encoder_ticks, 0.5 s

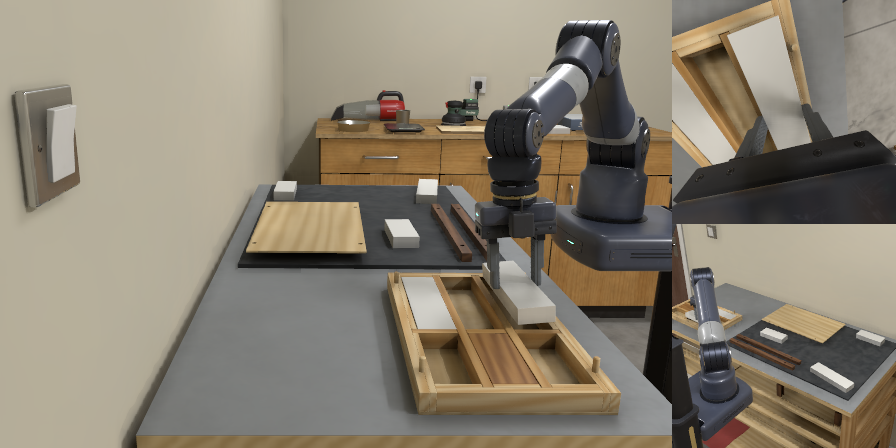R joints -52 62 44 5 76 141, 426 496 66, -9 3 -100, -100 1 9, 52. Torso joints 514. Base. Camera 726 1414 409, -2 -96 -27, -100 2 1
1459,2749,2548,2107,2915,3652,52,514,0,0,2048

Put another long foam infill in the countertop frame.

1449,2742,2576,2071,2878,3670,49,514,0,0,2048
